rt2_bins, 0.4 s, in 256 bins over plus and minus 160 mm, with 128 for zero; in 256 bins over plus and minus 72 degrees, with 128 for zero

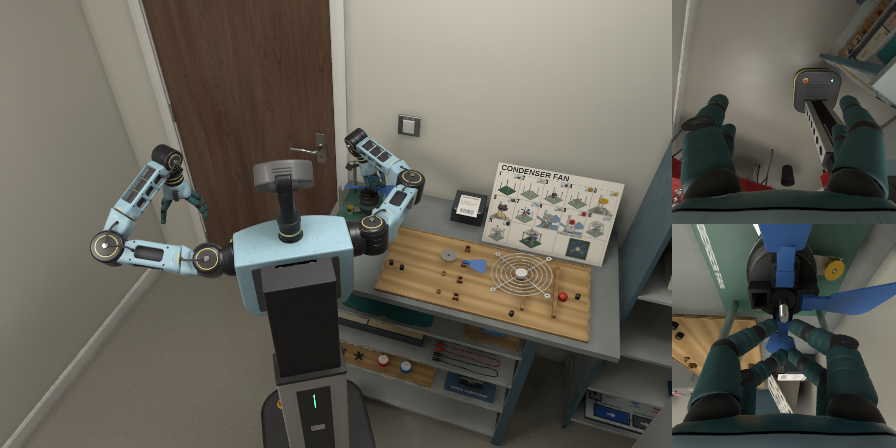R 537 -373 144, -13 -36 -92, 91 -41 3, 10, tips 19 -13 130, 19 12 130, -19 10 130, -19 -2 128. L 339 322 313, 0 0 -100, 0 -100 0, 112, tips 19 66 131, 19 -66 131, -19 -66 131, -19 66 131. Base. Camera -1017 34 1457, 72 -11 -69, -18 -98 -4

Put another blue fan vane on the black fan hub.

0 128 128 128 127 128 128 255 128 128 128 128 128 128 128 128 128 128 128 128 128 128 128 128 128 128 0 128 128 128 128 128 128 128 128 128 128 128 128 128 128 128
